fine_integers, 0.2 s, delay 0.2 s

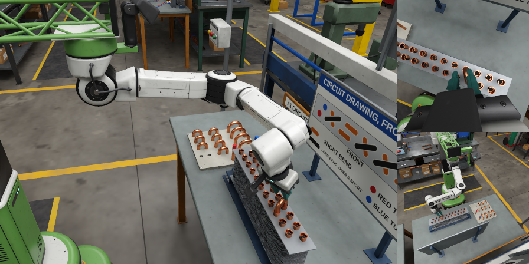R 815 -317 235, 40 22 -89, 50 -87 1, 21. Base. Camera 426 -890 856, 20 81 -55, 97 -22 2
81496,-31743,23518,-28440,-7661,-7013,2103,0,0,0

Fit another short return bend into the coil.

79613,-23098,23371,-28618,-7076,-7116,2903,1,3,3
